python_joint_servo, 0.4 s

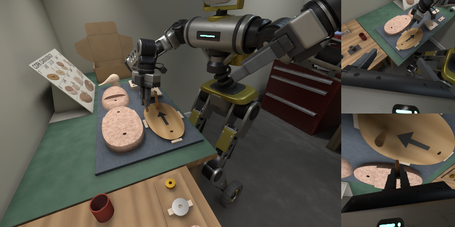R joints 58 27 -60 122 -123 108 -120, 389 -67 896, 24 9 -97, -30 95 1, 11. L joints -12 72 51 127 -57 88 -30, 311 280 1092, 33 -66 -67, -92 -38 -8, 110. Torso joints 365. Base. Camera 629 454 1197, -48 -69 -54, -80 60 -6
right.servo_j([1.010, 0.478, -1.053, 2.124, -2.145, 1.880, -2.094])
right.gripper.move(0.011)
left.servo_j([-0.201, 1.254, 0.889, 2.222, -1.000, 1.543, -0.525])
left.gripper.move(0.110)
torso.move(0.365)
base.move(0.000, 0.000, 0.000)

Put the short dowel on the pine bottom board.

right.servo_j([1.187, 0.281, -1.259, 1.930, -2.094, 1.686, -2.230])
right.gripper.move(0.000)
left.servo_j([-0.200, 1.254, 0.890, 2.221, -0.998, 1.543, -0.525])
